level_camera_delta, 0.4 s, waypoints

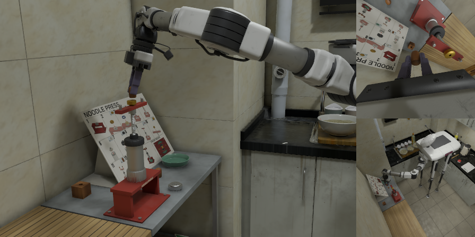R -147 154 1072, -28 95 -9, 35 1 -94, 22. Base. Camera 501, -1 23 97, 100 4 0

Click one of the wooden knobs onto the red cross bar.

R481458366500500500489
